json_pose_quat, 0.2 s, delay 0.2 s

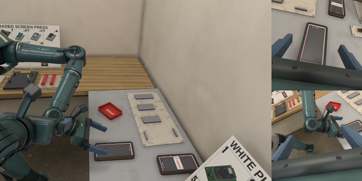R 434 -72 283, -15 86 -48, 99 13 -8, 110. L 541 93 73, 81 26 -53, 30 -95 0, 110. Camera 703 -433 625, -9 86 -51, 98 16 8
{"right": {"position": [0.434, -0.072, 0.283], "rotation": [0.405, -0.581, -0.634, -0.311], "gripper": 0.110}, "left": {"position": [0.541, 0.093, 0.073], "rotation": [0.075, -0.866, -0.132, -0.477], "gripper": 0.110}}

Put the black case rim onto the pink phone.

{"left": {"position": [0.506, 0.083, 0.092], "rotation": [0.077, -0.865, -0.133, -0.477]}}
